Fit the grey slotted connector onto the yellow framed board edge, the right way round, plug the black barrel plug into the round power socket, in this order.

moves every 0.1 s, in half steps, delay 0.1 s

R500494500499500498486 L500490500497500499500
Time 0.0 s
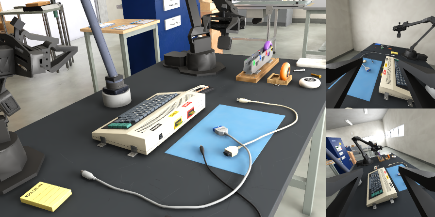C524 R450540411565517574572516433066 L542554510462509408408489537066

R509500504493496497500
R523510509485492498500
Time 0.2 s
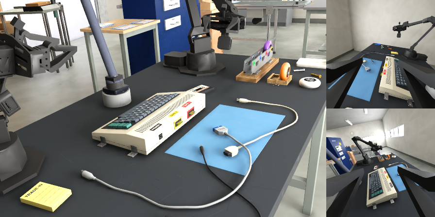C524 R450540411565517574572516433058 L542554510462509408408489537066

R545526519468484499500
R569542527455476500500
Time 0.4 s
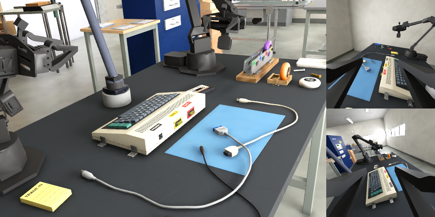C524 R452541412563519575574513434052 L542554510462509408408489537066

R589558536446470501500
R602568542439464501500
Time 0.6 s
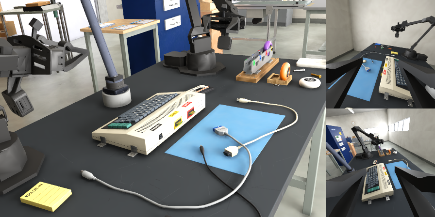C524 R457545414558529576578506438052 L542554510462509408408489537066

R609574545436462503500
R614574546432460505500
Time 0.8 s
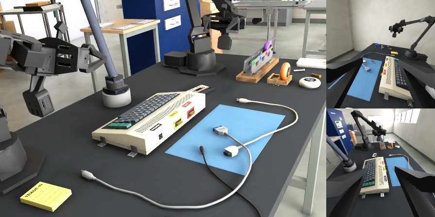C524 R464551417551542575583498445052 L542554510462509408408489537066

R617574547431460503500
R620574547431460503500
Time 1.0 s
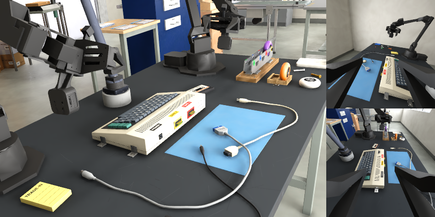C524 R473557420542556572589491455052 L542554510462509408408489537066

R620574547433460502500
R620574547433460502500
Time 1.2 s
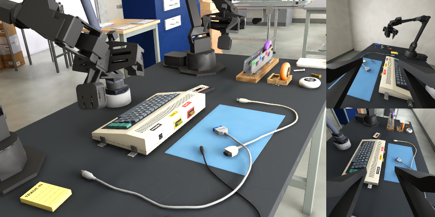C524 R481563424533569564593486467052 L542554510462509408408489537066

R620572547432460500500
R620570547432460500500
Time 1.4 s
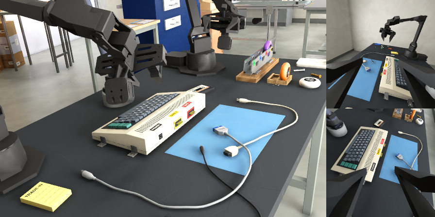C524 R490570427525580554596483480052 L542554510462509408408489537066

R621568549432462500500
R621568549433462502500
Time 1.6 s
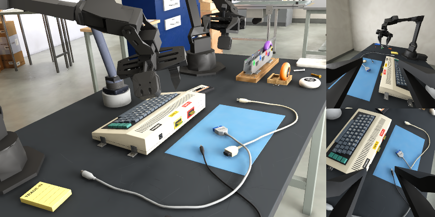C524 R499576430519589541598482494052 L542554510462509408408489537066

R622568551431462503500
R621568549431460503500
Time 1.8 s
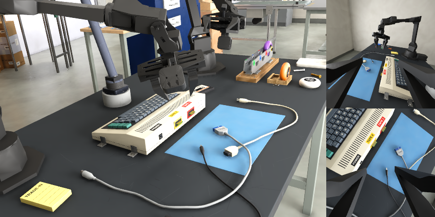C524 R508582433514596526598484506052 L542554510462509408408489537066

R616566550434460504500
R613562547436462503500
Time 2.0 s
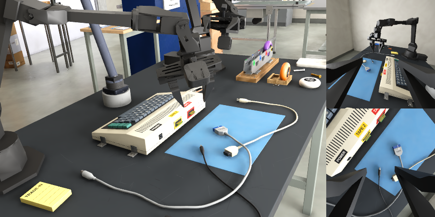C524 R517588437510599509597488520052 L542554510462509408408489537066

R599556541443468503500
R582550536453474501500
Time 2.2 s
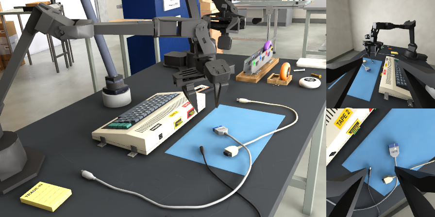C524 R526594440508599493595494531052 L542554510462509408408489537066

R560544528467482500500
R543538520
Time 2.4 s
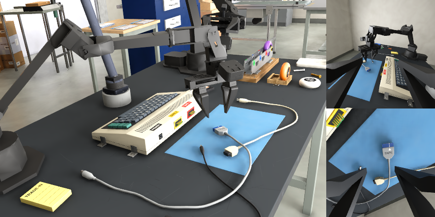C524 R532599443508598482592500538052 L542554510462509408408489537066

R529528512
R519516507497500495500
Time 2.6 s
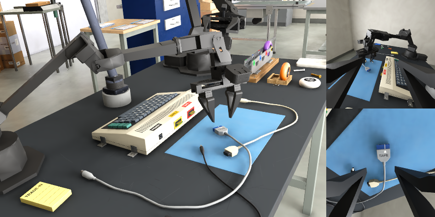C524 R535603444508597477591502541052 L542554510462509408408489537066

R512504504
hold
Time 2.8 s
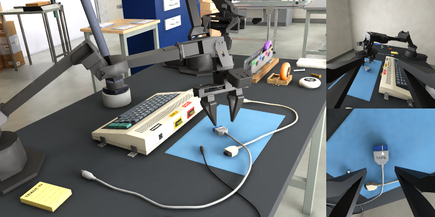C524 R535606445507597476591503541052 L542554510462509408408489537066

hold
hold
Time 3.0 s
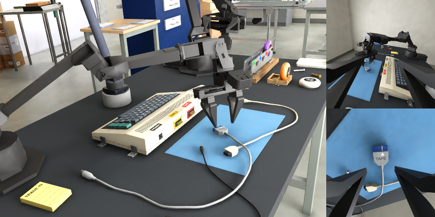C524 R536606445508597476591503540052 L542554510462509408408489537066

R508482505
R506470510505498490500
R506462517508496486500
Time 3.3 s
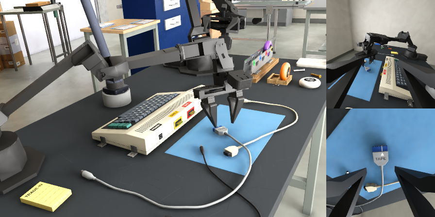C524 R536606445508597476591503540052 L542554510462509408408489537066

R506468520509494485500
R507460519
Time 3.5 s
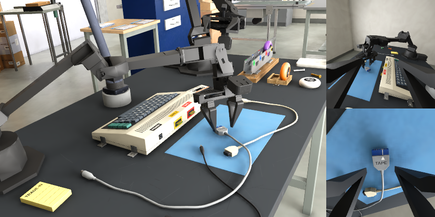C524 R535610446507597477591503541052 L542554510462509408408489537066

R509474514506496487500
R505490508505498492460
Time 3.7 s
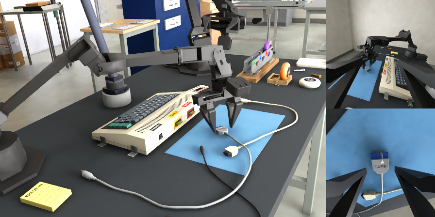C524 R535611447509597478590501543052 L542554510462509408408489537066

R506486506503500493460
R505478504503500493460
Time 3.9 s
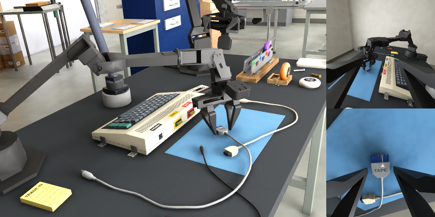C524 R535613447510597479590501543043 L542554510462509408408489537066

R507474503503500493461
hold
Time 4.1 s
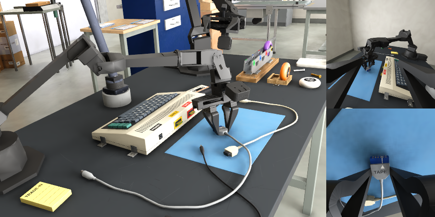C524 R535614447510597479590500543030 L542554510462509408408490537066

hold
hold
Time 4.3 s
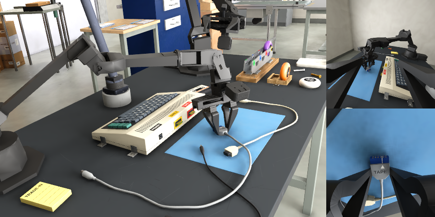C524 R535614447510597479590500543029 L542554510462509408408490537066

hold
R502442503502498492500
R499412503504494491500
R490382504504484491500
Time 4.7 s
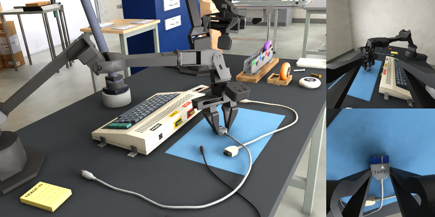C524 R535614447509597479590501543029 L542554510462509408408490537066

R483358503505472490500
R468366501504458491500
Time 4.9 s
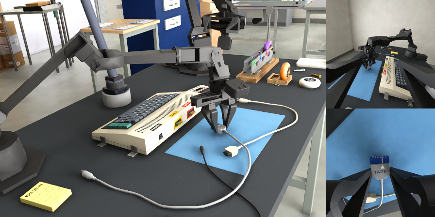C524 R533610447509597479588501547029 L542554510462509408408490537066

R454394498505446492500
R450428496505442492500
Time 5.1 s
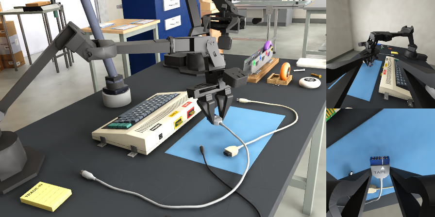C524 R530604447511598481582502557030 L542554510462509408408490537066

R450454496505444492500
R460476500505454492500
